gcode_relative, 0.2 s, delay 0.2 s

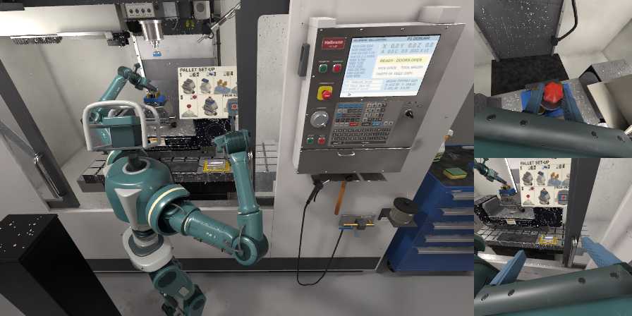R 334 -211 1452, 52 76 -39, 85 -50 17, 110. L 416 630 1445, 72 27 -64, 35 -93 1, 34. Base. Camera -171 -826 1886, 55 63 -55, 74 -67 -3

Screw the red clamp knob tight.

T2 G91 G1 X0.8 Y-0.5 Z-0.5 A0.0 B0.0 C14.5 S48.9
